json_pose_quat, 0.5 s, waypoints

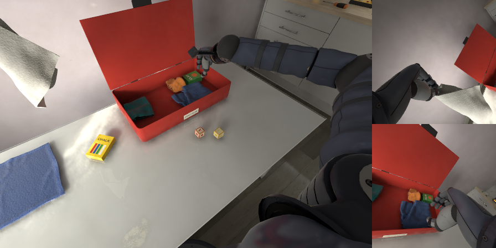R 648 -390 254, 25 2 -97, 93 -27 24, 30, tips 15 25 124, 21 69 125, 4 69 125, -13 69 122, -27 72 109. L 671 158 590, 47 -2 -88, -79 43 -43, 0, tips 13 -37 125, 17 -50 125, 4 -50 127, -13 -47 122, -28 -49 110. Base. Head -28 50. Camera 118 -37 671, 57 -30 -77, -47 -88 0
{"right": {"position": [0.648, -0.390, 0.254], "rotation": [0.068, 0.791, 0.599, 0.109], "gripper": 0.030, "thumb": [0.015, 0.025, 0.124], "index": [0.021, 0.069, 0.125], "middle": [0.004, 0.069, 0.125], "ring": [-0.013, 0.069, 0.122], "little": [-0.027, 0.072, 0.109]}, "left": {"position": [0.671, 0.158, 0.590], "rotation": [0.201, -0.514, 0.822, -0.137], "gripper": 0.000, "thumb": [0.013, -0.037, 0.125], "index": [0.017, -0.050, 0.125], "middle": [0.004, -0.050, 0.127], "ring": [-0.013, -0.047, 0.122], "little": [-0.028, -0.049, 0.110]}, "base": [0.000, 0.000, 0.000], "head": [-0.487, 0.873]}

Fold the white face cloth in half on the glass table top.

{"right": {"position": [0.649, -0.387, 0.255], "rotation": [0.068, 0.791, 0.599, 0.108], "index": [0.021, 0.068, 0.125]}, "left": {"position": [0.671, 0.163, 0.590], "rotation": [0.201, -0.514, 0.822, -0.138], "thumb": [0.018, -0.064, 0.114], "index": [0.019, -0.036, 0.120], "middle": [0.005, -0.040, 0.122], "ring": [-0.013, -0.048, 0.122], "little": [-0.028, -0.050, 0.109]}, "base": [0.000, 0.000, -0.021], "head": [-0.485, 0.874]}
